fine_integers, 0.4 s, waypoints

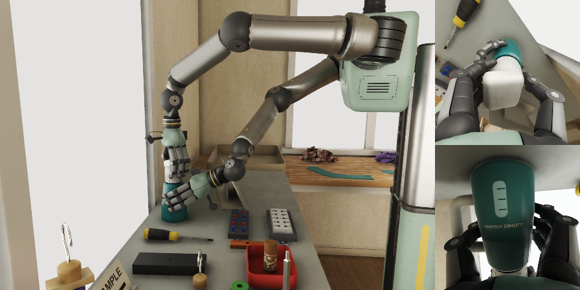R 665 201 72, 88 13 -45, -15 99 0, 72, tips 0 -47 145, 23 46 146, 0 42 147, -23 35 146. L 660 198 165, 0 0 -100, 79 -61 0, 51, tips 0 33 144, 23 -27 146, 0 -36 146, -23 -28 146. Base. Camera 224 1163 436, 28 -95 -17, -96 -28 0
66460,20100,7150,-1559,20371,926,7199,0,-4725,14463,2303,4586,14587,0,4244,14659,-2303,3505,14630,66048,19801,16463,-28188,-13859,65,5125,0,3250,14430,2303,-2667,14624,0,-3644,14627,-2303,-2761,14634,0,0,0

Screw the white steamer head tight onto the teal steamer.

66454,20049,7080,-1577,20350,907,5747,0,-727,13562,2303,1886,14189,0,1656,14169,-2303,1878,14336,66018,19795,16419,-31400,-1027,-10,3776,0,3064,14430,2303,-2553,14621,0,-3530,14628,-2303,-2652,14634,8,-1,-4
